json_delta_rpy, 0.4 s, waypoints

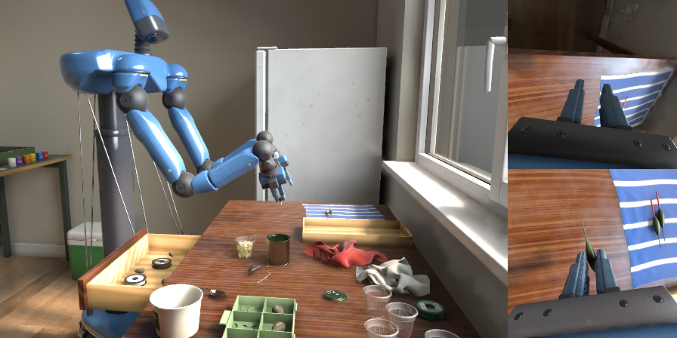R 612 -97 834, 23 45 -86, 96 5 29, 15. L 617 142 833, 46 -6 -89, 89 4 46, 26. Base. Camera 782 -1664 1215, -17 97 -17, 99 17 0

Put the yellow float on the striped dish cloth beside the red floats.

{"right": {"position": {"x": -0.4, "y": 0.0, "z": 0.3}, "grip": 0.15}, "left": {"position": {"x": -0.4, "y": 0.0, "z": 0.3}}, "base": {"forward": 46.3, "left": 0.0, "turn_left": 0.0}}
